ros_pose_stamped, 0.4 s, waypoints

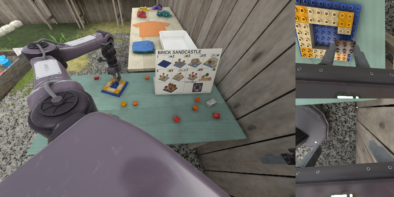R 402 -280 223, 0 0 -100, 70 -71 0, 110. L 400 585 57, 0 -1 -100, 93 37 -1, 40. Base. Head 39 55. Camera 110 47 597, 44 36 -83, 63 -78 0
right_pose: {position: {x: 0.4025, y: -0.2796, z: 0.2228}, orientation: {x: -0.925, y: -0.380, z: 0.000, w: 0.001}}
right_gripper: {position: 0.1100}
left_pose: {position: {x: 0.4004, y: 0.5852, z: 0.0571}, orientation: {x: 0.560, y: 0.829, z: -0.005, w: 0.002}}
left_gripper: {position: 0.0404}
base: {forward: 0.0000, left: 0.0000, turn_left: 0.000}
head: {pan: 0.684, tilt: 0.967}

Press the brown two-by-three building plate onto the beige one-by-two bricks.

right_pose: {position: {x: 0.4025, y: -0.2801, z: 0.2226}, orientation: {x: -0.925, y: -0.380, z: 0.000, w: 0.001}}
left_pose: {position: {x: 0.4001, y: 0.5954, z: 0.0533}, orientation: {x: 0.571, y: 0.821, z: 0.001, w: 0.000}}
left_gripper: {position: 0.0009}
base: {forward: -0.0001, left: 0.0000, turn_left: 0.000}
head: {pan: 0.682, tilt: 0.967}
